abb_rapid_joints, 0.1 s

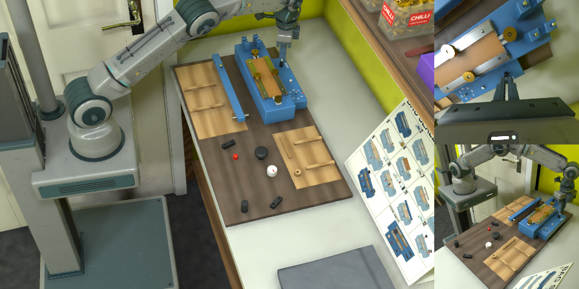R joints -14 56 16 57 -14 69 46, 684 247 107, 0 0 -100, 31 95 0, 5. Torso joints 468. Camera 217 -1179 1383, 11 64 -76, 98 -17 0
MoveAbsJ [-14.1,55.7,16.0,57.0,-13.9,69.1,46.5], vmax, fine, tool0;
g_MoveTo 5.3;
Set_torso [467.8];

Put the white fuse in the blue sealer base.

MoveAbsJ [-14.9,55.3,14.3,57.8,-12.9,68.1,52.7], vmax, fine, tool0;
g_MoveTo 0.2;
